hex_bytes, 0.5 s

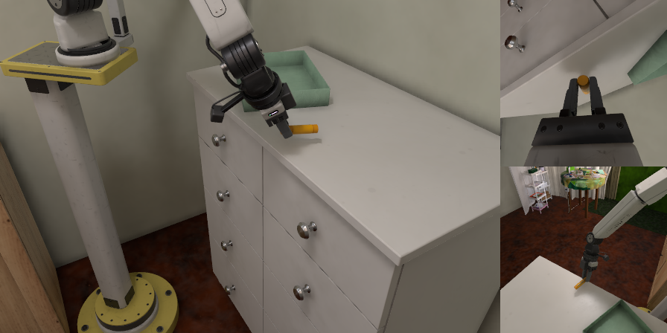R 58 392 689, 39 86 32, -20 -26 94, 17. Camera 441, -1 57 82, 100 2 0

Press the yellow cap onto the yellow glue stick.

8687D08A78ED76F421FF0
